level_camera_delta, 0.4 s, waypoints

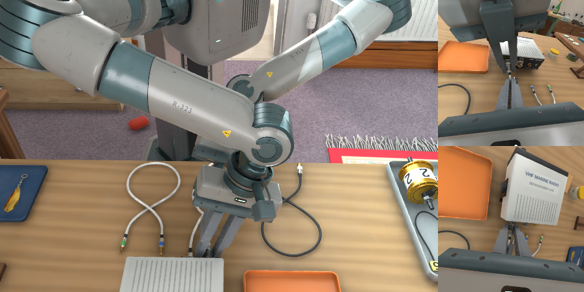R -18 621 391, -33 94 -12, -94 -33 1, 17. L -18 627 446, -26 57 -78, -94 -34 7, 4. Camera 677, 0 69 73, 100 0 0

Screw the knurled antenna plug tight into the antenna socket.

R499500500500500430495 L500500500500500500496
